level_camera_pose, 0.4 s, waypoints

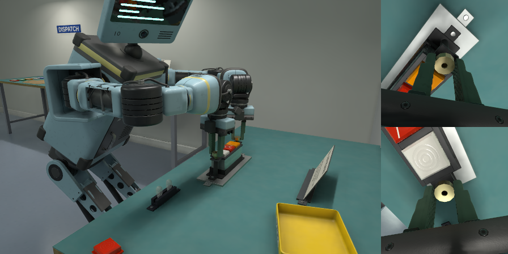R 87 342 882, 0 100 -1, 69 0 -72, 25. L 186 342 1048, 0 100 0, 100 0 -6, 25. Base. Camera 442, 0 28 96, 100 0 0
R522586470500600499569500428025 L547586512500600500600500494025 B500500500

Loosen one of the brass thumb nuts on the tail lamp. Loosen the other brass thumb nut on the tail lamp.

R522586470499600499600501507019 L547586512501600500568499573019
